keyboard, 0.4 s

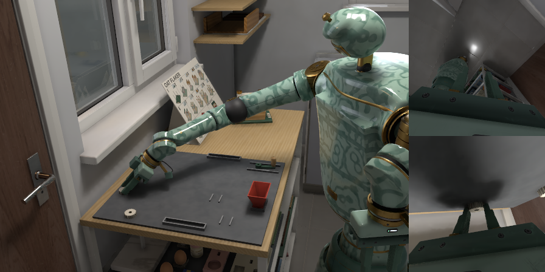R -308 746 1196, -69 71 -13, 19 0 -98, 31. L 296 563 583, 1 100 0, -100 1 -5, 38. Base. Camera 772, -2 43 90, 100 5 0

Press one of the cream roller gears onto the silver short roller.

R> d9 r14 w3 x31
